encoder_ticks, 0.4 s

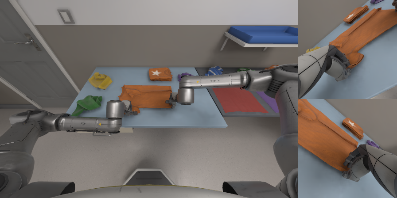R joints 74 57 -87 113 -139 65 -92, 577 -168 777, 0 0 -100, 100 0 0, 18, tips 16 33 134, 25 67 135, 7 67 135, -11 68 131. L joints 44 50 -76 135 15 -90 92, 509 133 774, 1 0 -100, -100 0 -1, 2, tips 18 -45 130, 24 -62 133, 7 -65 133, -11 -65 131. Torso joints 643. Base. Head 0 48. Camera 133 0 1340, 67 0 -74, 0 -100 0
2891,2701,1056,3338,470,2787,996,18,16,33,134,25,67,135,7,67,135,-11,68,131,2553,2619,1182,3579,2220,1029,3096,2,18,-45,130,24,-62,133,7,-65,133,-11,-65,131,643,0,0,2048,2047,2594

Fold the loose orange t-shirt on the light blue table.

2890,2697,1054,3323,478,2777,986,7,17,39,134,25,59,135,7,61,135,-11,62,131,2557,2618,1188,3564,2230,1040,3089,0,20,-73,116,22,-44,126,6,-56,130,-11,-62,131,642,0,0,2048,2048,2594
